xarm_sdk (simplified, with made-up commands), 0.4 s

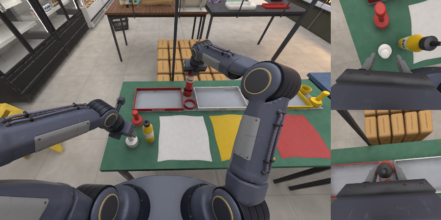R 689 -152 169, 48 1 -88, 2 -100 0, 45. L 330 169 120, 24 -7 -97, -28 -96 0, 60. Base. Head 0 52. Camera 48 0 648, 61 0 -79, 0 -100 0
right.set_servo_cartesian([689.1, -151.6, 168.7, -180.0, -28.6, 0.9])
right.set_gripper_position(348)
left.set_servo_cartesian([329.7, 169.1, 119.8, 179.7, -14.3, -16.1])
left.set_gripper_position(463)
base.move(0.0, 0.0, 0.0)
head.move(-0.1, 52.0)

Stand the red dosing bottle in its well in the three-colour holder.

right.set_servo_cartesian([688.2, -150.7, 140.8, -180.0, -28.6, 0.9])
right.set_gripper_position(321)
left.set_servo_cartesian([338.3, 167.0, 83.5, 179.8, -14.4, -16.2])
base.move(0.0, 0.2, 0.0)
head.move(-0.2, 52.0)
